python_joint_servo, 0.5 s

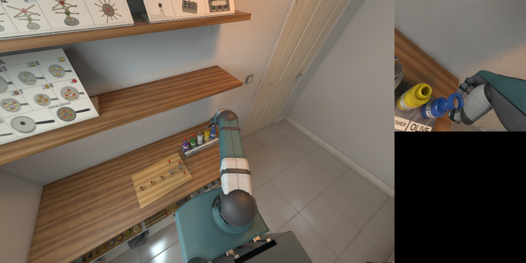R joints 21 78 62 2 -17, 726 -258 177, -2 -18 -98, 99 -13 0, 38, tips 15 21 124, 21 73 125, 4 74 125. Torso joints 931. Base. Camera 13 147 1059, 61 -21 -76, -33 -94 0
arm.servo_j([0.375, 1.359, 1.077, 0.036, -0.302])
arm.gripper.move(0.038)
arm.move_thumb(0.015, 0.021, 0.124)
arm.move_index(0.021, 0.073, 0.125)
arm.move_middle(0.004, 0.074, 0.125)
torso.move(0.931)
base.move(0.000, 0.000, 0.000)

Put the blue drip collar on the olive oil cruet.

arm.servo_j([0.374, 1.384, 1.065, 0.022, -0.301])
arm.gripper.move(0.023)
arm.move_thumb(0.015, 0.033, 0.122)
arm.move_index(0.021, 0.065, 0.123)
arm.move_middle(0.004, 0.069, 0.124)
